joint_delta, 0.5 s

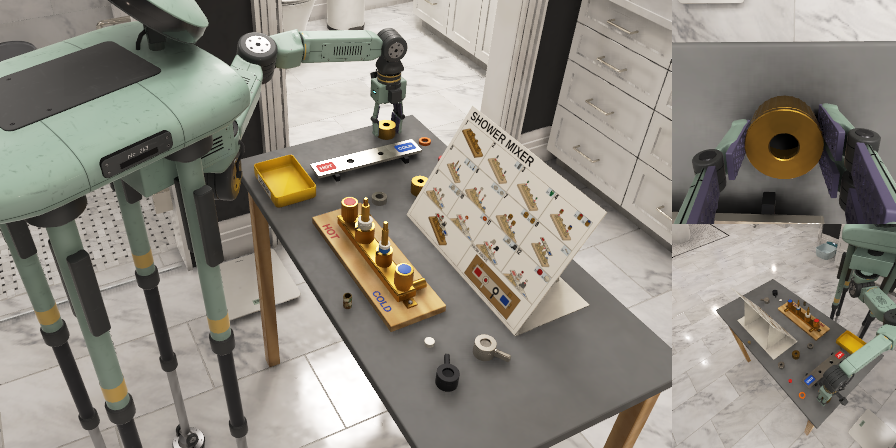R joints -39 105 103 69 71 84 -97, 852 58 26, 0 0 -100, 94 -34 0, 52. Torso joints 618. Base. Camera -396 -980 1022, 55 54 -64, 70 -71 0

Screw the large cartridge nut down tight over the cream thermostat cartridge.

R498512493503493509498490
